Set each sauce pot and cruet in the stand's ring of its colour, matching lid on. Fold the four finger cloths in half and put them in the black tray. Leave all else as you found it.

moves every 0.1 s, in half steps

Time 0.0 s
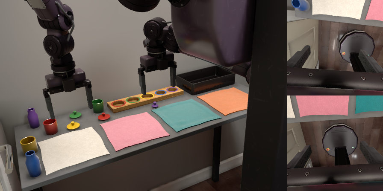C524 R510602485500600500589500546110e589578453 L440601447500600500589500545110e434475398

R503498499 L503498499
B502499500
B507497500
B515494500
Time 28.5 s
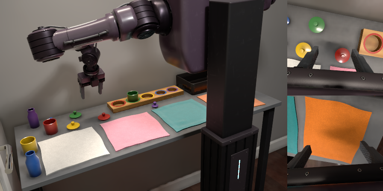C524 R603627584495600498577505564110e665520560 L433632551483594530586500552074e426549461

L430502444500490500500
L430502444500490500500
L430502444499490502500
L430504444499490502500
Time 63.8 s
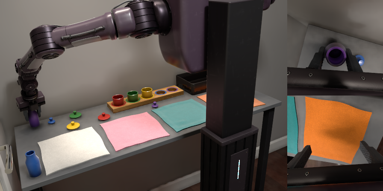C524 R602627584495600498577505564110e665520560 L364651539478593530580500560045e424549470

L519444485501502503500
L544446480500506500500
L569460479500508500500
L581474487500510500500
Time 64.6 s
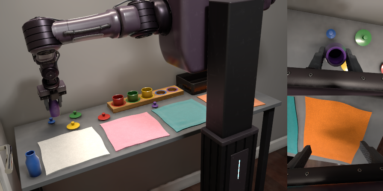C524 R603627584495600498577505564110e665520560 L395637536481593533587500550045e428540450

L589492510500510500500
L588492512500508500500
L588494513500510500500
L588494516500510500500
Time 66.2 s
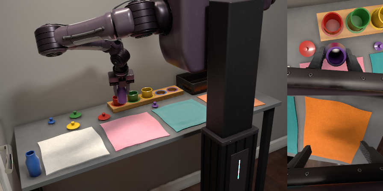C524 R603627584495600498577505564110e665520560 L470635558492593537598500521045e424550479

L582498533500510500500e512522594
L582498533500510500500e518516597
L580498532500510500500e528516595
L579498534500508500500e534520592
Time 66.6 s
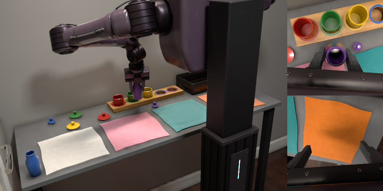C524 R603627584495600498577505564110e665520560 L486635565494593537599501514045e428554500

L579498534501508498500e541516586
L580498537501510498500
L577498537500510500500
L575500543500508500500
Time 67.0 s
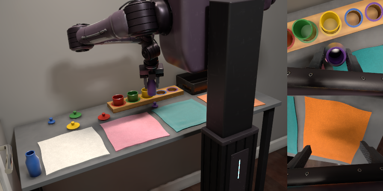C524 R603627584495600498577505564110e664520560 L504635574497593537600500507045e439558519

L572500548502508501500
L566502552502508501500
L561502556501508498500e558500552
L559502560501508498500
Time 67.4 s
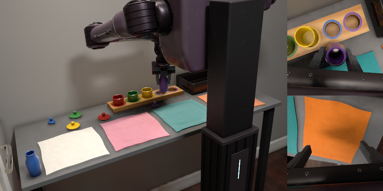C524 R603627584495600498577505564110e665520560 L521636588499593538600500501045e452560532

L556504562500508500500
L549510566500506500500
L541514568503506499500
L529520562
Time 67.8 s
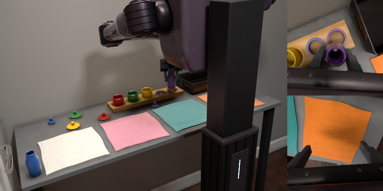C524 R603627584495600498577505564110e665520560 L531640603501593537600500496045e465561541

L514526552501502498500
L504522536501502498500
L499512520
L499504506e508492506
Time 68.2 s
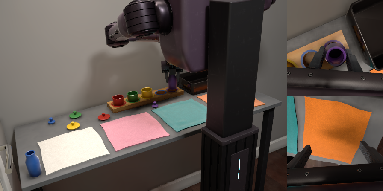C524 R603627584495600498577505564110e665520560 L533644611502593537600500495045e471562543

Le506492505
hold
hold
L496498498
hold
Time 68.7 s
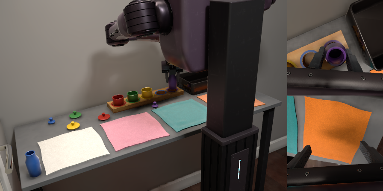C524 R603627584495600498577505564110e665520560 L533644611502593538600500495045e471561544

L497498496
L496498495
hold
hold
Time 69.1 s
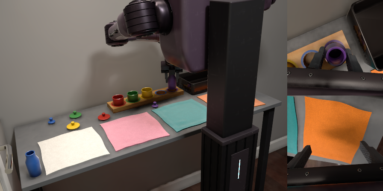C524 R603627584495600498577505564110e665520560 L532644611502593538600500495045e470561543

hold
L499498497
L499502497
L499506497
L499508497
L499508497
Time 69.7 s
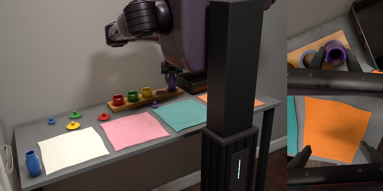C524 R603627584495600498577505564110e665520560 L532646611502593538600500495045e471562543

L499508497
L499508497
L499506497
L500506496
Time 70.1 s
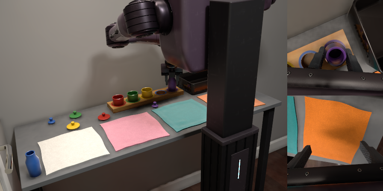C524 R603627584495600498577505564110e665520560 L532648611502593538600500495045e471563543

L500508496
L499508497
L498508499
L497508496
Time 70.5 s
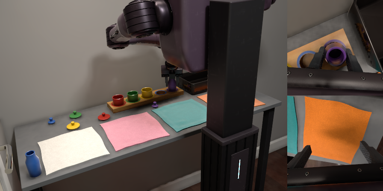C524 R603627584495600498577505564110e665520560 L532650611502593538600500495045e471564543

L499506497
L499508497
L499498497
hold
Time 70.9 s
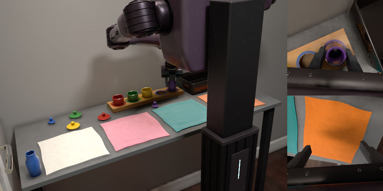C524 R603627584495600498577505564110e665520560 L532651611502592538600500495045e472564543

hold
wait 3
L499498497500500500521
hold
hold
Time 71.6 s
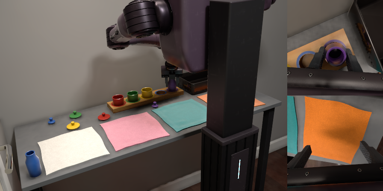C524 R603627584495600498577505564110e665520560 L532651611502593538600500495045e471564543

hold
hold
hold
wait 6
L500498496
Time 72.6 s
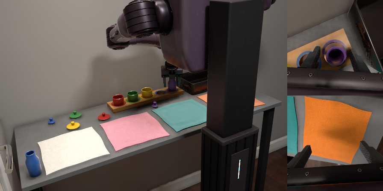C524 R603627584495600498577505564110e665520560 L532651611502593538600500495066e472564543

hold
hold
hold
L499490493
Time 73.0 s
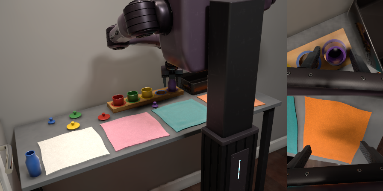C524 R603627584495600498577505564110e665520560 L532651611502593538600500495066e471564543

L500480487
L500462478
L499448466
L488444453
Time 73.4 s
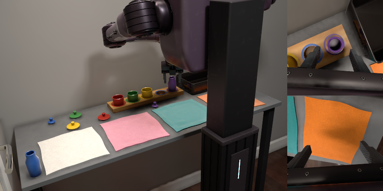C524 R603627584495600498577505564110e665520560 L532642605502593538600500495066e468562542

L476448442499496502500e461478489
L458458438499490502500
L446468439500484500500
L439474439500480500500e453482474
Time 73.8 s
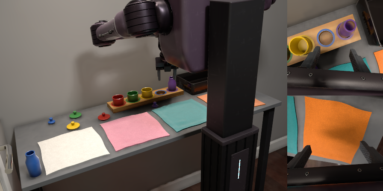C524 R603627584495600498577505564110e665520560 L524634593499592538600500502066e457559537

L434480439498478499500e452450480
L432484440498478499500e449442476
L431488442498478499500e452478462
L429492441497480501500e453502451
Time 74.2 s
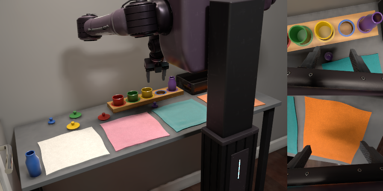C524 R603627584495600498577505564110e664520560 L509630581494593537598499518066e446551530

L428496443497480501500
L427496445500482500500
L427498445500482500500
L428498447500482500500
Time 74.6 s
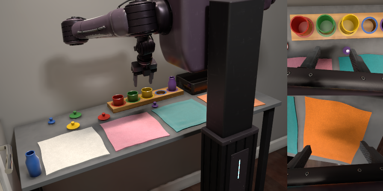C524 R603627584495600498577505564110e665520560 L491629567488593535594499534066e435551516

L427498449500484500500
L427498449498484499500e462482420
L425498448497484501500
L424498450500484500500
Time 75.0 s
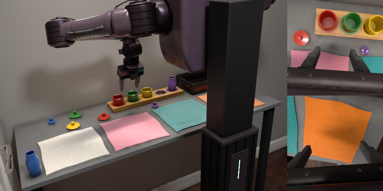C524 R603627584495600498577505564110e664520560 L477629558484593533590500544066e426548498

L426498451500484500500
L426498451500484500500
L424498450500484500500
L425498448500486500500
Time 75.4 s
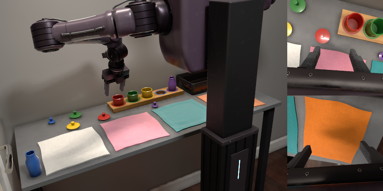C524 R603627584495600498577505564110e665520560 L458628546480593530583499556066e423545475

L427498449500484500500
L427498449500484500500
L428498447500484500500
L429500446498482499500
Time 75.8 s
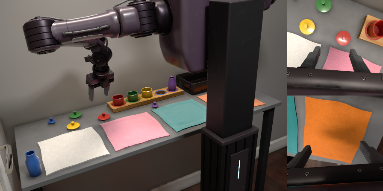C524 R603627584495600498577505564110e665520560 L444628536477593528577499564066e427541453

L429500446500482500500
L433498443500482500500
L436498440500480500500
L438500437499480502500e533488445
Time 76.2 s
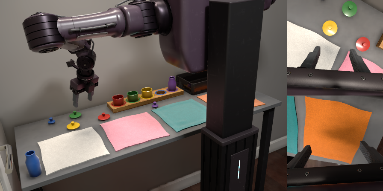C524 R603627584495600498577505564110e665520560 L427628522473593524565499576066e434536438

L440500433499480502500e536492447
L446498430500478500500e537490449
L451498425498478499500e539488455
L453498424500480500500
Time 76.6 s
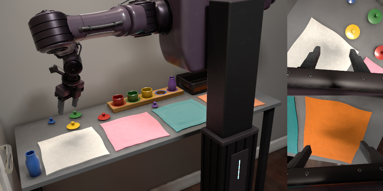C524 R603627584495600498577505564110e665520560 L415628506470594518552500586066e443534426

L457500422500480500500
L462500420500480500500
L465498419500480500500
L469498416498480499500
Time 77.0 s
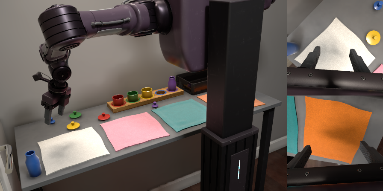C524 R603627584495600498577505564110e665520560 L407628488468594513538500592066e453530418

L472500414498480499500
L479500415500480500500e545490474
L482500412500482500500e547494475
L489502411500484500500e549494475
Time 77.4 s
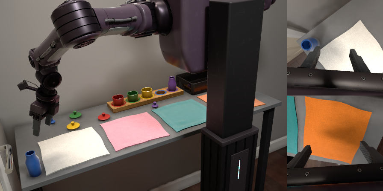C524 R603627584495600498577505564110e665520560 L401628469467594508524500597066e463527412

L496506412499484502500e547490479
L502508422499488502500
L505506433500490500500
L504504453500492500500
